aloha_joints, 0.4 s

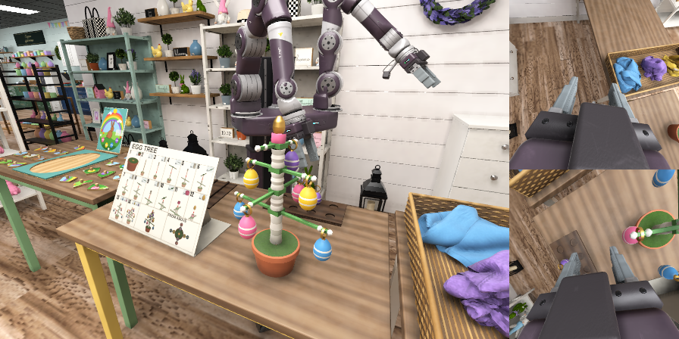R joints -9 17 21 128 -58 -12 40, 398 -94 1010, 31 23 -92, 49 -87 -5, 57. L joints 48 -5 -7 145 -95 -18 79, 352 412 1224, 68 30 -67, 41 -91 1, 60. Torso joints 790. Base. Camera 1042 -483 1269, -88 29 -36, 32 95 -1
[0.841, -0.086, -0.118, 2.527, -1.663, -0.313, 1.380, 0.63, -0.160, 0.288, 0.374, 2.229, -1.021, -0.207, 0.700, 0.61, 0.790, 0.000, 0.000, 0.000]

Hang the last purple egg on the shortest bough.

[0.841, -0.081, -0.126, 2.532, -1.659, -0.313, 1.377, 0.63, -0.158, 0.252, 0.640, 2.111, -1.024, -0.343, 0.393, 0.61, 0.791, 0.000, 0.000, 0.000]
